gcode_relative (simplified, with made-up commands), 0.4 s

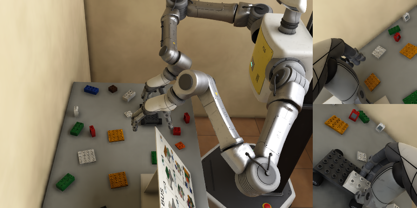R 553 28 56, 0 0 -100, 99 14 0, 25, tips 15 29 134, 25 71 135, 7 70 135, -11 46 60. L 554 351 239, 0 0 -100, -100 0 0, 104, tips 9 10 133, 25 -112 135, 6 -113 135, -11 -113 131. Base. Camera 577 1193 1076, -2 -75 -66, -100 -2 6

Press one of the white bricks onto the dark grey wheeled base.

T1 G91 G1 X0.9 Y0.2 Z3.5 A0.0 B0.0 C0.0 S10.5
T1 M100 (thumb) 0.0 -0.1 0.0
T2 G91 G1 X0.5 Y0.0 Z-0.3
